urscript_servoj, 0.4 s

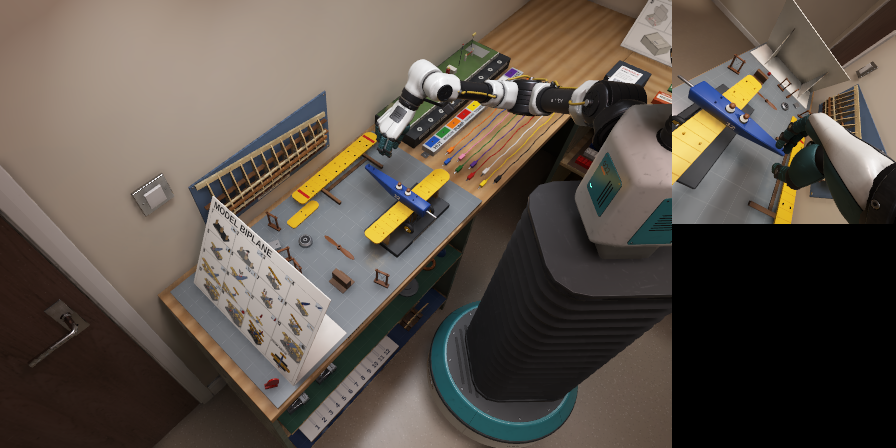R joints 11 51 113 68 -77 -27, 460 -354 1050, 10 -7 -99, 70 72 2, 21, tips 15 29 124, 24 64 125, 6 65 125, -10 40 66, -21 39 60. Torso joints 449. Base. Camera 583 605 2071, 3 -57 -82, -100 0 -4
servoj([0.1860, 0.8980, 1.9808, 1.1930, -1.3453, -0.4711])
rq_move(199)
set_thumb([0.015, 0.029, 0.124])
set_index([0.024, 0.064, 0.125])
set_middle([0.006, 0.065, 0.125])
set_ring([-0.010, 0.040, 0.066])
set_little([-0.021, 0.039, 0.060])
set_torso([0.449])
set_base([0.000, 0.000, 0.0000])

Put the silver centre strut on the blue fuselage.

servoj([0.2795, 0.9829, 1.6801, 1.3126, -1.3402, -0.6889])
set_thumb([0.015, 0.028, 0.124])
set_ring([-0.010, 0.040, 0.067])
